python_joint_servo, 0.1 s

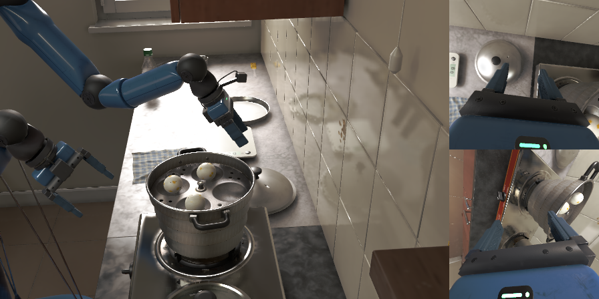R joints 6 7 132 21 -105 42, 515 -182 279, 54 29 -79, 42 72 55, 94. L joints -7 40 77 -13 -87 -159, 753 179 265, 51 16 -84, 28 -96 -1, 62. Torso joints 802. Base. Camera 1089 -996 928, -27 82 -50, 96 30 -3
right.servo_j([0.100, 0.116, 2.308, 0.363, -1.834, 0.729])
right.gripper.move(0.094)
left.servo_j([-0.128, 0.702, 1.337, -0.223, -1.515, -2.775])
left.gripper.move(0.062)
torso.move(0.802)
base.move(0.000, 0.000, 0.000)

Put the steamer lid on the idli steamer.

left.servo_j([-0.061, 0.680, 1.287, -0.218, -1.435, -2.766])
